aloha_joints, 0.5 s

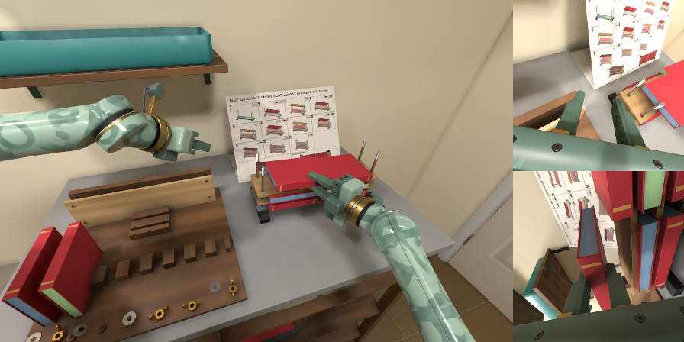R joints 38 7 -27 87 77 -40 -120, 626 22 145, 61 79 -7, -7 -3 -100, 22. L joints 118 73 -109 123 -142 58 45, 562 308 236, 79 -13 -60, -12 -99 6, 38. Torso joints 311. Base. Head 18 37. Camera 160 27 511, 76 24 -60, 31 -95 0
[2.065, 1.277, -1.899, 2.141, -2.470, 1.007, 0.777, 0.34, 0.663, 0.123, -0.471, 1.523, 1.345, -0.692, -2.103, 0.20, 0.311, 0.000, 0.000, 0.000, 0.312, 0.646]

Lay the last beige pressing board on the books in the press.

[2.059, 1.614, -1.962, 2.152, -2.094, 0.780, -0.300, 0.34, 0.663, 0.123, -0.474, 1.513, 1.365, -0.677, -2.140, 0.01, 0.312, 0.000, 0.000, 0.000, 0.314, 0.646]
